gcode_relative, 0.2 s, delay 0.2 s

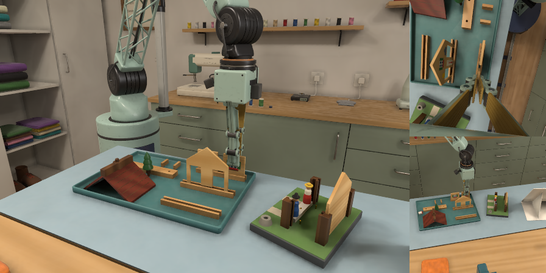R 748 -6 71, 0 0 -100, -47 88 0, 4. Base. Camera 1274 -512 382, -75 57 -32, 61 79 0

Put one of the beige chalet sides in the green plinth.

G91 G1 X0.4 Y0.0 Z20.3 A0.0 B0.0 C0.0 S0.0
